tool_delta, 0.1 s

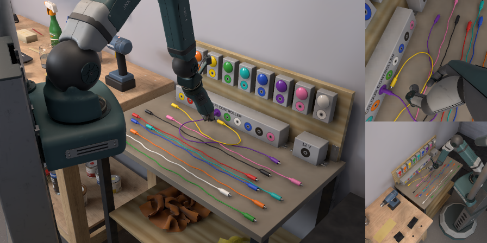R 61 674 1238, -6 62 78, 50 70 -51, 8, tips 42 43 109, 15 84 118, 5 46 96. Base. Camera 1656, 0 51 86, 100 1 0

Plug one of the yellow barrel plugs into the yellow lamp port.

R500500500501500500524t520552470i509555483m499598515
